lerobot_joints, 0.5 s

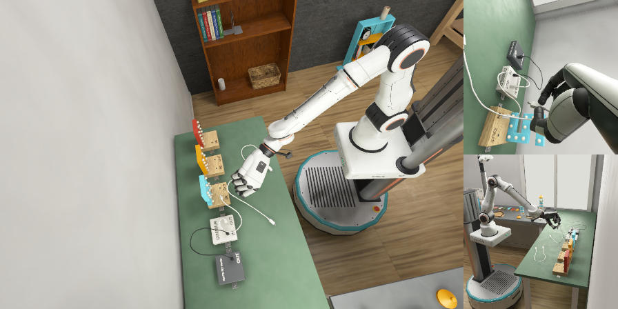R joints -16 16 117 -59 -30 6, 691 265 971, 71 1 -71, 14 98 15, 0, tips 27 51 154, 27 79 157, 9 64 89, -14 61 79, -31 59 72. Torso joints 478. Base. Camera 600 609 1818, 12 -50 -86, -99 -2 -12
{"j1.pos": -16.0, "j2.pos": 15.5, "j3.pos": 116.5, "j4.pos": -58.8, "j5.pos": -29.5, "j6.pos": 6.2, "grip.pos": 0, "thumb_x.pos": 27.3, "thumb_y.pos": 51.2, "thumb_z.pos": 154.5, "index_x.pos": 27.2, "index_y.pos": 78.8, "index_z.pos": 156.5, "middle_x.pos": 9.4, "middle_y.pos": 64.1, "middle_z.pos": 89.4, "ring_x.pos": -14.1, "ring_y.pos": 60.9, "ring_z.pos": 79.1, "little_x.pos": -31.1, "little_y.pos": 59.1, "little_z.pos": 71.8, "t1.pos": 478.2, "forward.pos": 0.0, "left.pos": 0.0, "turn_left.pos": 0.0}

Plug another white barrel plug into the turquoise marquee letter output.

{"j1.pos": -3.9, "j2.pos": 36.7, "j3.pos": 100.5, "j4.pos": -62.6, "j5.pos": -55.5, "j6.pos": -4.1, "grip.pos": 0, "thumb_x.pos": 31.5, "thumb_y.pos": 70.2, "thumb_z.pos": 145.2, "index_x.pos": 30.2, "index_y.pos": 61.2, "index_z.pos": 146.1, "middle_x.pos": 9.5, "middle_y.pos": 64.2, "middle_z.pos": 89.3, "ring_x.pos": -14.3, "ring_y.pos": 61.3, "ring_z.pos": 78.6, "little_x.pos": -30.2, "little_y.pos": 58.5, "little_z.pos": 72.6, "t1.pos": 478.3, "forward.pos": -0.2, "left.pos": -0.1, "turn_left.pos": 0.0}
